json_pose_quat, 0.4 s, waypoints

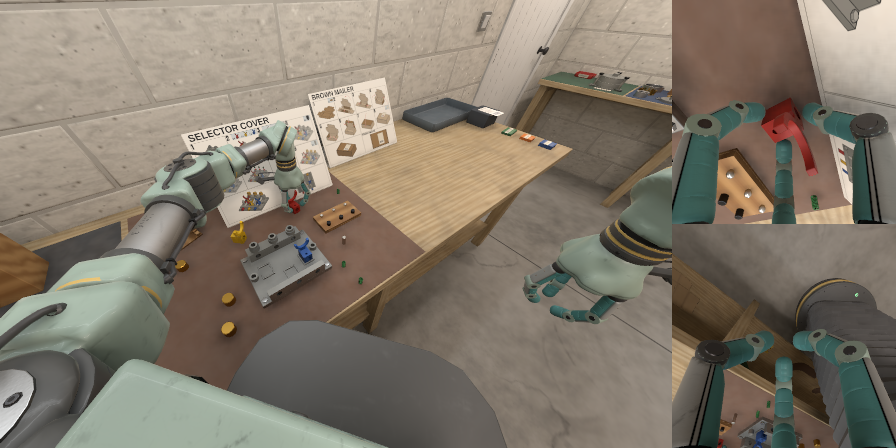R 376 -300 993, 0 0 -100, -88 47 0, 23, tips 0 -20 147, 16 10 146, -16 9 146. L 640 321 854, -1 1 -100, 51 86 0, 42, tips 0 29 146, 25 -15 147, -25 -14 147. Base. Head 15 46. Camera 104 20 1376, 67 18 -72, 26 -97 0
{"right": {"position": [0.376, -0.300, 0.993], "rotation": [0.000, -0.513, 0.858, 0.000], "gripper": 0.023, "thumb": [0.000, -0.020, 0.147], "index": [0.016, 0.010, 0.146], "middle": [-0.016, 0.009, 0.146]}, "left": {"position": [0.640, 0.321, 0.854], "rotation": [0.004, -0.263, -0.965, -0.002], "gripper": 0.042, "thumb": [0.000, 0.029, 0.146], "index": [0.025, -0.015, 0.147], "middle": [-0.025, -0.014, 0.147]}, "base": [0.000, 0.000, 0.000], "head": [0.263, 0.806]}

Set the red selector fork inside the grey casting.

{"right": {"rotation": [0.000, -0.513, 0.858, 0.001], "thumb": [0.000, -0.021, 0.147], "index": [0.017, 0.009, 0.146], "middle": [-0.016, 0.010, 0.146]}, "left": {"rotation": [0.003, -0.263, -0.965, -0.002], "gripper": 0.032, "thumb": [0.000, 0.025, 0.146], "index": [0.021, -0.012, 0.147], "middle": [-0.020, -0.011, 0.147]}}
